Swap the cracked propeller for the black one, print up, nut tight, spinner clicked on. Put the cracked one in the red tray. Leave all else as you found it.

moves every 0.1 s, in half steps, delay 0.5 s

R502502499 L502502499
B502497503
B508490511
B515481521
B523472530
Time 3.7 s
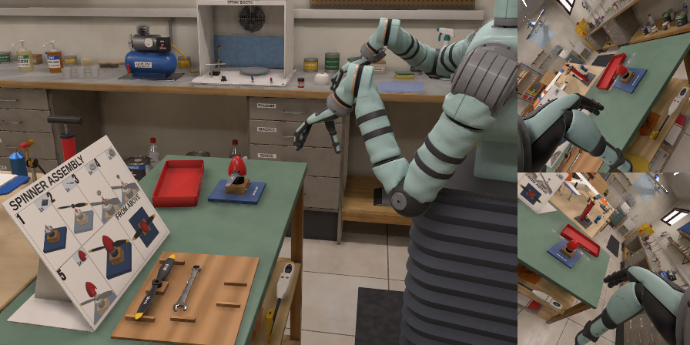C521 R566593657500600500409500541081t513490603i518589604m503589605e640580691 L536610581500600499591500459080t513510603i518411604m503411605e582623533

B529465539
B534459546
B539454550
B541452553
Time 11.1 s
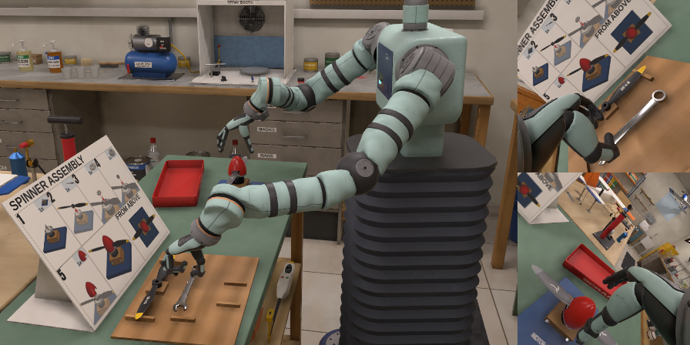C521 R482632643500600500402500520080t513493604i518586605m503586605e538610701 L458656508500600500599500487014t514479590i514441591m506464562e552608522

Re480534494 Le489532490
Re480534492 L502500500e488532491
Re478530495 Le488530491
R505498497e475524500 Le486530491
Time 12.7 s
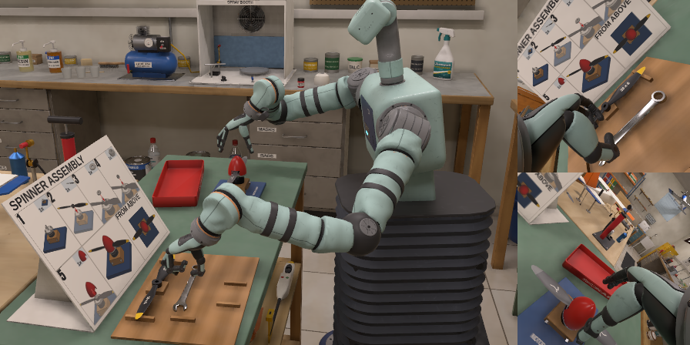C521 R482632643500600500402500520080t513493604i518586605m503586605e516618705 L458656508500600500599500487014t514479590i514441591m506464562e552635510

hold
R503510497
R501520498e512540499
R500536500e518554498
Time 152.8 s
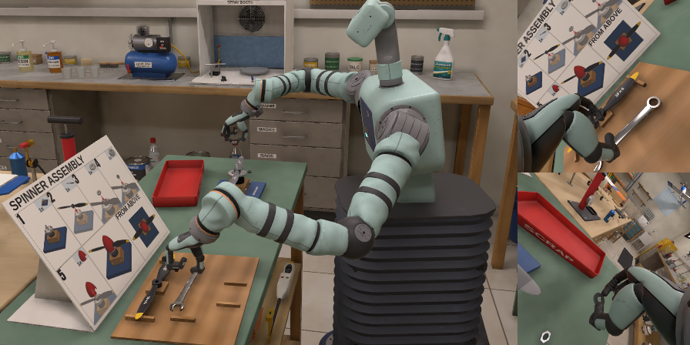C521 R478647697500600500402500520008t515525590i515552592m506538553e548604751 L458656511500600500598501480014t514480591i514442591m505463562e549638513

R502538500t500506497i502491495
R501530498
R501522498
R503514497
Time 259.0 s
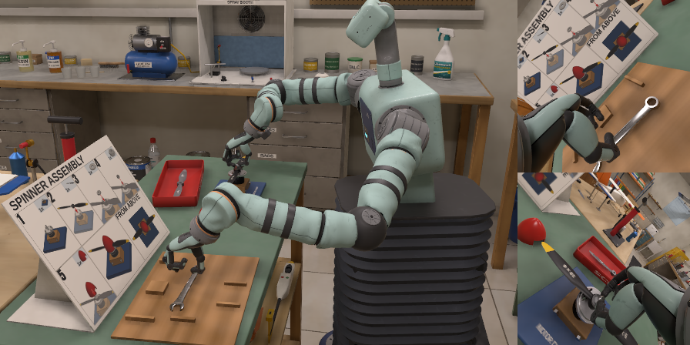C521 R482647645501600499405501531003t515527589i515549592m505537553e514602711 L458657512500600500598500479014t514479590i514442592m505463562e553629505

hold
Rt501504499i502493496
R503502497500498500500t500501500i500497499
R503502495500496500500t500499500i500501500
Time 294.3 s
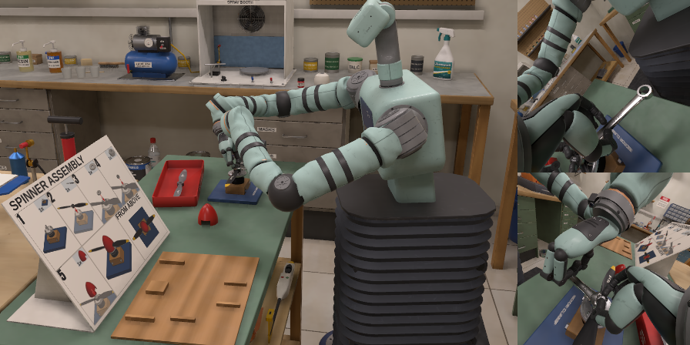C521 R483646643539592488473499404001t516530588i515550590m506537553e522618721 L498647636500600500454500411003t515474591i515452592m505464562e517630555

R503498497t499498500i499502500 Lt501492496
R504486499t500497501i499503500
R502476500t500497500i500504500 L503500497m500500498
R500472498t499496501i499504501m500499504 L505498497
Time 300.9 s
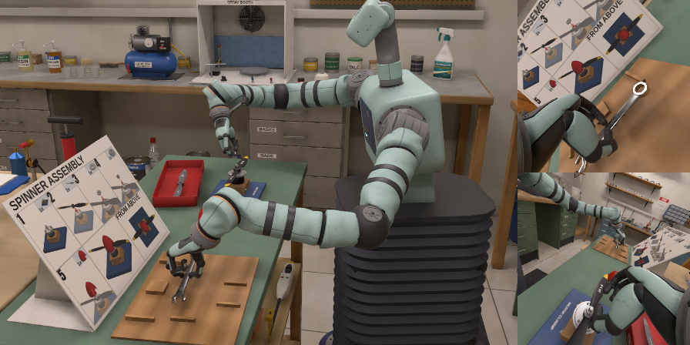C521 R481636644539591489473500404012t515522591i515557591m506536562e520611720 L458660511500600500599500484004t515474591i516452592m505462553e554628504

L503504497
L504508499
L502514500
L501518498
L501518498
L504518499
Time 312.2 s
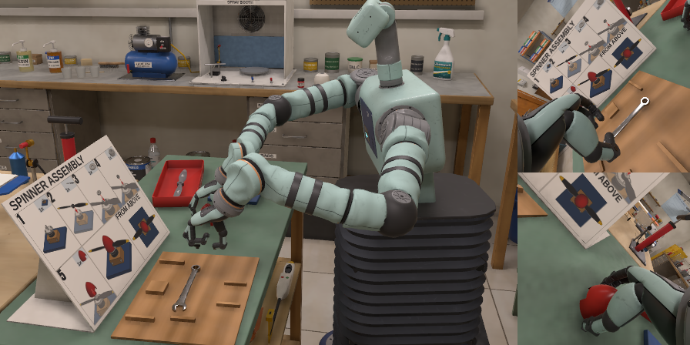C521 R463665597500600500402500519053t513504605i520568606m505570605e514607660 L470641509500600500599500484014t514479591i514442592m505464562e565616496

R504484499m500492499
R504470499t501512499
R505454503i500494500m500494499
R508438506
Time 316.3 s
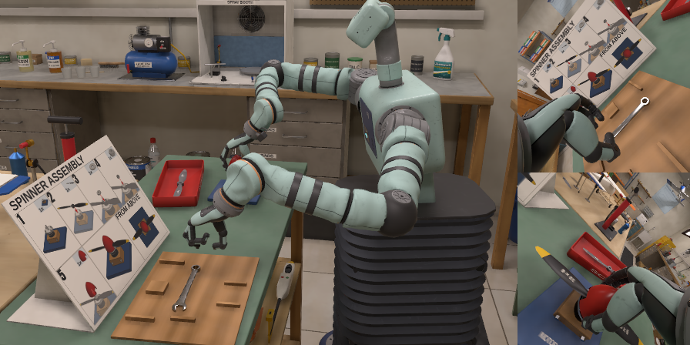C521 R482647643500600500403500526049t514507604i519568605m505568605e514590709 L470641509500600500599500484014t514479591i514442592m505464562e565616496

hold
R503510497
hold
hold
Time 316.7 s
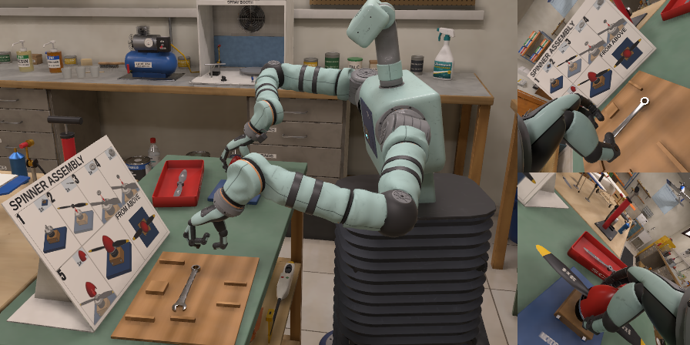C521 R482647643500600500403500526049t513507604i519568605m505568605e514590709 L471641509500600500599500484014t514479591i514442592m505464562e565616496

R503504497
R503498497
R503494497
R503492497
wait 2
R503498497t500510500i500496500m501495499
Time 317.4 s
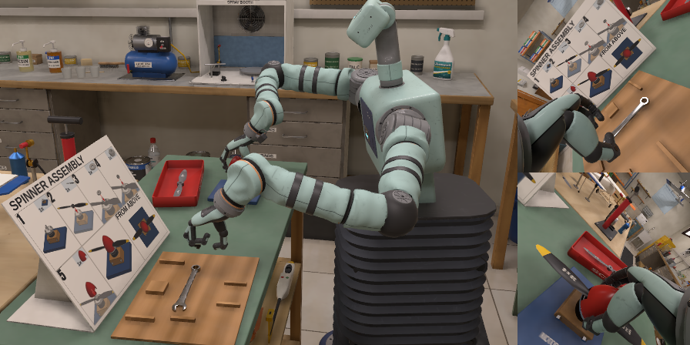C521 R482647643500600500403500526049t513507604i519568605m505568605e514590709 L471641509500600500599500484014t514479591i514442592m505464562e565616496

R503500497t500503500i500499500m500498500
Rt500499500i500501500m500501500
Rt500499500i500501500m500501500
R501494498t500498500i500502500m500502500
R501486498t500498500i500502500m500502500
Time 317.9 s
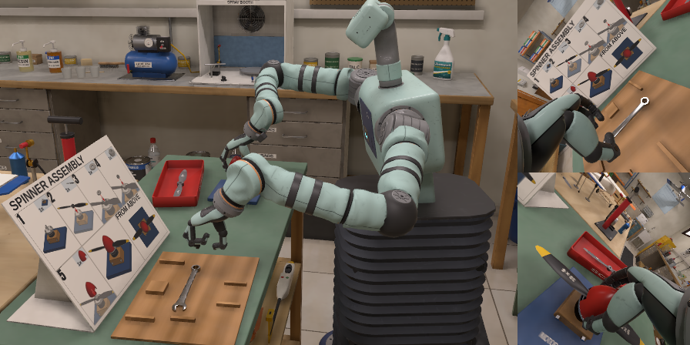C521 R482647643500600500403500526049t513507605i519568605m505568605e514589709 L470641509500600500599500484014t514479591i514442592m505464562e565616495

R503472497t500494500i500507500m500507500
R504458499t500490500i500512500m500512500
R504450501t500489500i500513500m500513500
R507450504t500494500e510480516
R517454519
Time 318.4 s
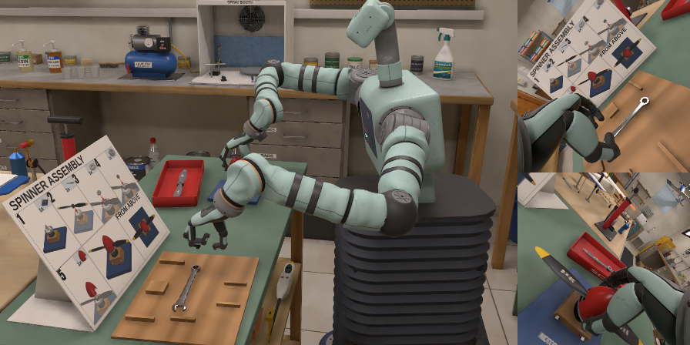C521 R482645643500600500403500526054t513504605i519570605m505571605e514588709 L470641509500600500599500484014t514479591i514442592m505464562e565616496

R528458539
R538466557
R545468570
R549470577
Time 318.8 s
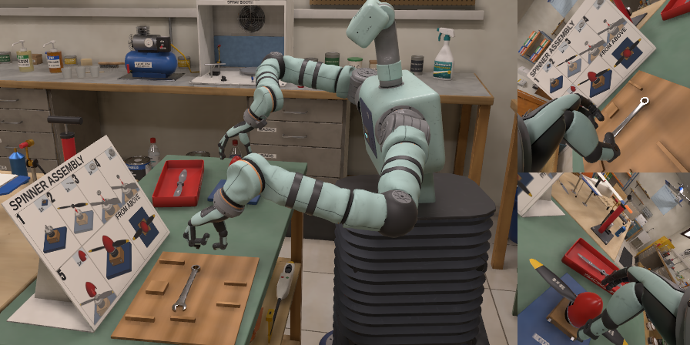C521 R482635644500600500403500526079t513493604i519584605m505584606e515582711 L470641509500600500599500484014t514479591i514442592m505464562e565616496

R551472577
R548472573
R544474566
R534482548
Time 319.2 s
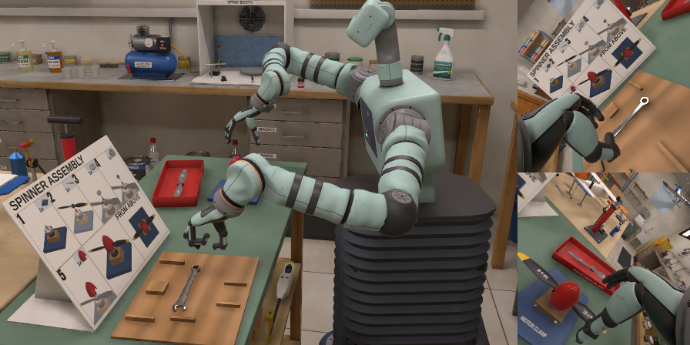C521 R489626657500600500403500526079t513493604i519585605m505585606e523575723 L470641509500600500599500484014t514479591i514442592m505464562e565616496

R521490530
R511494512
R504498501
hold
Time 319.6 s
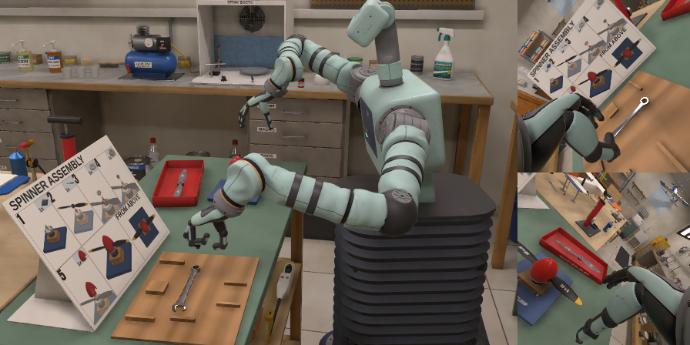C521 R499620673499600500403499526079t513493604i519585605m505585606e539571739 L471641509500600500599500484014t514479591i514442592m505464562e565616496

R503502497
hold
hold
hold
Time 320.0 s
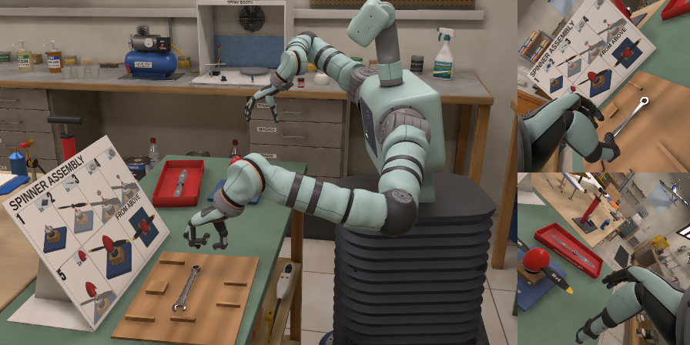C521 R502618678500600500403500526079t513493604i519585605m505585606e544571743 L470641509500600500599500484014t514479591i514442592m505464562e565616496

hold
hold
hold
hold
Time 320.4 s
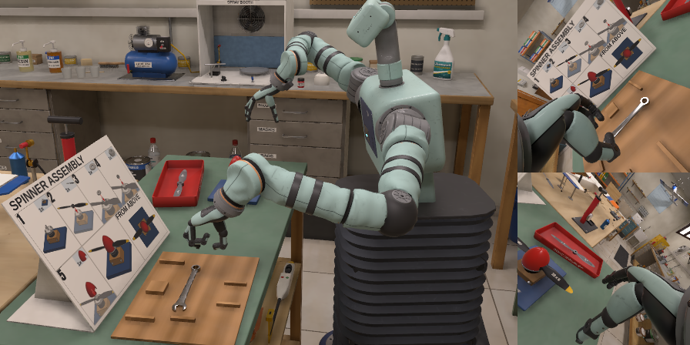C521 R502618678500600500403500526079t513493604i519585605m505585606e544571743 L470641509500600500599500484014t514479591i514442592m505464562e565616496

hold
hold
hold
hold
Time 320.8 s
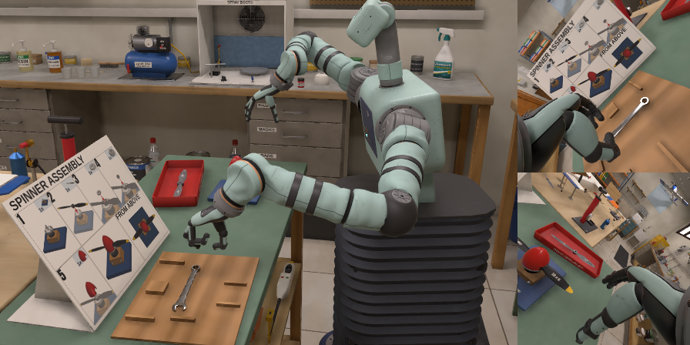C521 R502618678500600500403500526079t513493604i519585605m505585606e544571743 L470641509500600500599500484014t514479591i514442592m505464562e565616496

done
